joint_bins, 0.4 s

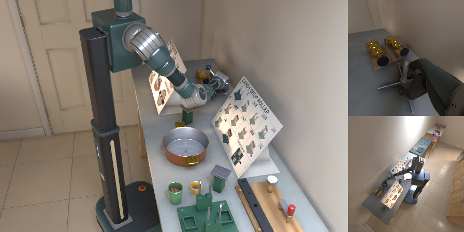R joints 33 12 -43 61 50 -39 16, 615 45 26, -11 48 -87, 98 21 -1, 38, tips 15 20 124, 24 74 125, 7 73 125, -10 40 66, -21 39 60. Torso joints 846. Base. Camera -512 -1249 1048, 44 68 -58, 84 -55 0

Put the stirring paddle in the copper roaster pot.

128 128 128 128 128 128 128 65 128 131 128 128 124 128 128 123 128 128 128 128 128 128 128 128 128 128 128
